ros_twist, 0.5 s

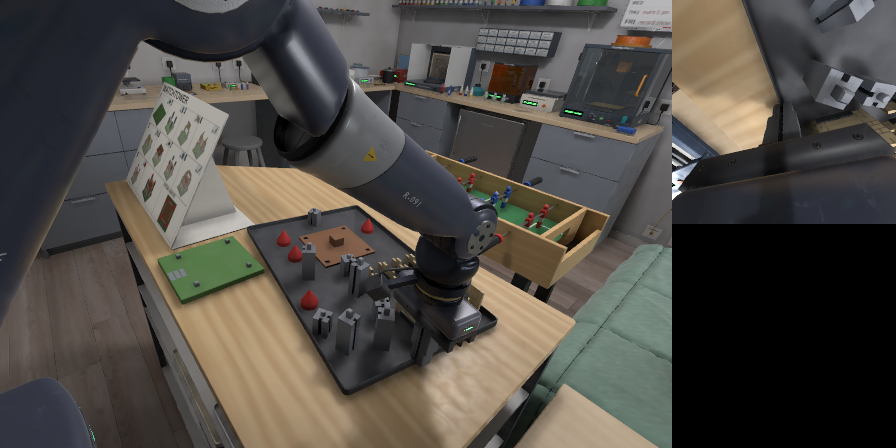R 571 -89 18, 1 0 -100, 19 98 0, 3. Base. Camera 238 -267 429, 56 66 -50, 78 -62 6

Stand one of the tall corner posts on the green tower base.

twist: {linear: {x: -0.005, y: 0.001, z: 0.000}, angular: {x: 0.00, y: 0.00, z: -0.02}}
gripper: {position: 0.025}
cmd_vel: {linear: {x: 0.000, y: 0.000}, angular: {z: 0.000}}
